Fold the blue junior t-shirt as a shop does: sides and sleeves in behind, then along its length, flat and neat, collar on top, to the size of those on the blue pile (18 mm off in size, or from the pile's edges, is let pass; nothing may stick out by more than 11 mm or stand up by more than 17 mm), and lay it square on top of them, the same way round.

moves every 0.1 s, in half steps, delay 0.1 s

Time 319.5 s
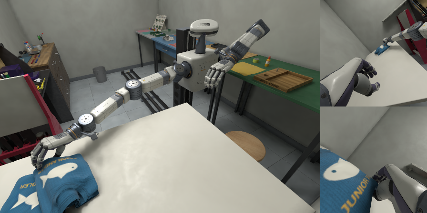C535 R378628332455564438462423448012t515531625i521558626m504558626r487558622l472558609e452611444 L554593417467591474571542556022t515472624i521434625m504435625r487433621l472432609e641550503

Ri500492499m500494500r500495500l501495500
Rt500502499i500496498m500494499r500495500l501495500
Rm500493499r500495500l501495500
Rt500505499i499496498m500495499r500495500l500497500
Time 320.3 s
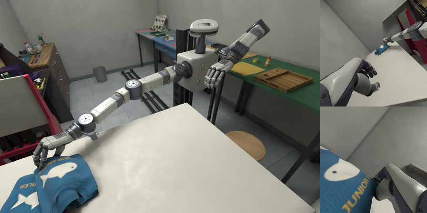C535 R378627333455564438462423448005t515532625i522552626m504552626r487547622l472549609e452611444 L554593417467591474571542556022t515472624i521434625m504435625r487433621l472432609e641550503

hold
hold
hold
R500498500
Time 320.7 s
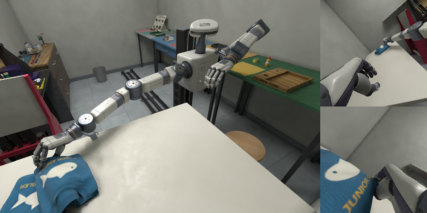C535 R378627333455564438462423448004t515533625i521553626m505552626r487547622l472549609e452611444 L554593417467591474571542556022t515472624i521434625m504435625r487433621l472432609e641550503

R500494500
R499488503498502501500
R500486504
R498484508499504503500
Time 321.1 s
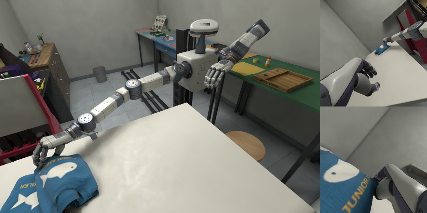C535 R378626333455564438462423448004t515533625i521553626m505553626r487547622l472549609e452610445 L554593417467591474571542556022t515472624i521434625m504435625r487433621l472432609e641550503

R496484509498504501500 L500500500
R492482511498504501500
R491484509497504502500
R488486511
